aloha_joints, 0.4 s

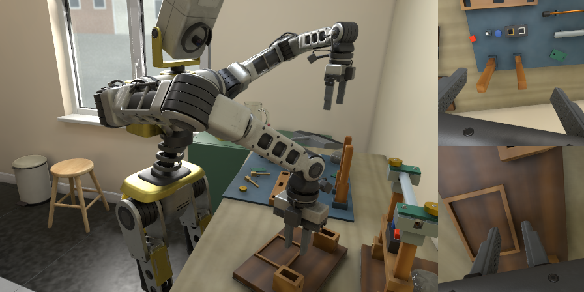R joints 104 12 -128 83 -70 58 -26, 478 -64 63, 0 0 -100, 100 -6 0, 28. L joints 144 60 -125 100 -64 99 -146, 399 330 330, 0 0 -100, 0 100 0, 110. Torso joints 465. Base. Camera 696 -662 532, -57 75 -34, 79 61 2
[2.510, 1.054, -2.180, 1.746, -1.115, 1.735, -2.548, 1.00, 1.811, 0.215, -2.234, 1.454, -1.221, 1.015, -0.449, 0.26, 0.465, 0.000, 0.000, 0.000]

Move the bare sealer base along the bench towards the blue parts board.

[2.510, 1.054, -2.180, 1.746, -1.115, 1.735, -2.548, 1.00, 1.731, 0.216, -2.214, 1.419, -1.286, 1.005, -0.447, 0.26, 0.465, 0.000, 0.000, 0.000]
